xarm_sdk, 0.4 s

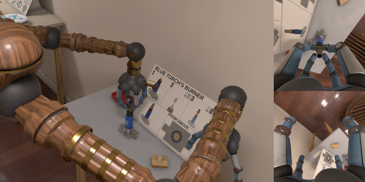R 635 -508 267, 0 0 -100, 0 100 0, 195, tips 0 -110 179, 109 0 179, 0 109 179, -109 0 179. L 681 11 168, 0 0 -100, -33 -94 0, 32, tips 0 26 178, 26 0 179, 0 -26 179, -26 0 179. Base. Camera -116 -928 1107, 54 62 -57, 78 -61 8
right.set_servo_cartesian([635.1, -507.9, 266.5, 180.0, -0.1, 180.0])
right.set_gripper_position(850)
right.move_thumb(0.0, -109.6, 178.9)
right.move_index(109.4, 0.0, 179.0)
right.move_middle(0.0, 109.4, 179.0)
right.move_ring(-109.4, 0.0, 179.0)
left.set_servo_cartesian([681.0, 10.6, 168.4, -179.9, 0.0, -19.5])
left.set_gripper_position(140)
left.move_thumb(0.0, 25.9, 178.5)
left.move_index(25.5, 0.0, 178.7)
left.move_middle(-0.3, -25.9, 179.1)
left.move_ring(-25.6, 0.2, 178.9)
base.move(0.0, 0.0, 0.0)

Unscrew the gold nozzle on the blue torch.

right.set_servo_cartesian([634.9, -507.7, 266.7, 180.1, -0.2, 180.0])
left.set_servo_cartesian([680.8, 10.3, 168.3, -180.0, -0.2, -66.1])
left.move_thumb(0.0, 26.0, 178.5)
left.move_index(25.1, -0.2, 178.5)
left.move_middle(-0.2, -25.8, 179.2)
left.move_ring(-26.1, 0.6, 178.8)
base.move(0.0, -0.1, 0.0)
